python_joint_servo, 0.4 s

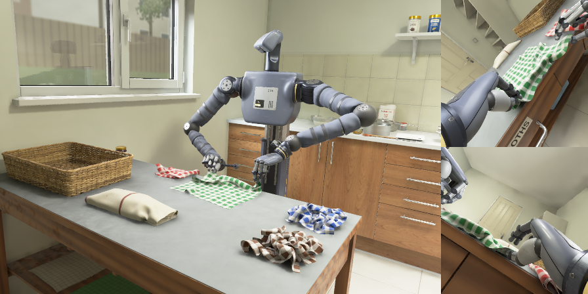R joints 12 43 -75 102 -99 -65 129, 446 -120 33, 89 24 -38, 36 10 93, 18, tips 15 29 124, 24 61 125, 7 62 125, -10 40 66, -21 40 59. L joints 69 56 -109 120 -3 -33 80, 473 119 42, 25 -18 -95, -76 57 -31, 0, tips 14 -45 124, 24 -48 125, 6 -51 125, -10 -43 56, -22 -42 51. Torso joints 710. Base. Camera 1751 604 463, -87 -45 -21, -47 88 4
right.servo_j([0.202, 0.758, -1.310, 1.776, -1.724, -1.135, 2.250])
right.gripper.move(0.018)
right.move_thumb(0.015, 0.029, 0.124)
right.move_index(0.024, 0.061, 0.125)
right.move_middle(0.007, 0.062, 0.125)
right.move_ring(-0.010, 0.040, 0.066)
right.move_little(-0.021, 0.040, 0.059)
left.servo_j([1.201, 0.975, -1.901, 2.091, -0.046, -0.578, 1.398])
left.gripper.move(0.000)
left.move_thumb(0.014, -0.045, 0.124)
left.move_index(0.024, -0.048, 0.125)
left.move_middle(0.006, -0.051, 0.125)
left.move_ring(-0.010, -0.043, 0.056)
left.move_little(-0.022, -0.042, 0.051)
torso.move(0.710)
base.move(0.000, 0.000, 0.000)

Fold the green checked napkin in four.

right.gripper.move(0.003)
right.move_thumb(0.015, 0.037, 0.124)
right.move_index(0.024, 0.052, 0.126)
right.move_middle(0.007, 0.053, 0.125)
right.move_ring(-0.010, 0.040, 0.067)
right.move_little(-0.022, 0.040, 0.058)
left.move_thumb(0.021, -0.082, 0.101)
left.move_index(0.017, -0.030, 0.116)
left.move_middle(0.004, -0.032, 0.113)
left.move_ring(-0.011, -0.043, 0.056)
left.move_little(-0.021, -0.041, 0.051)
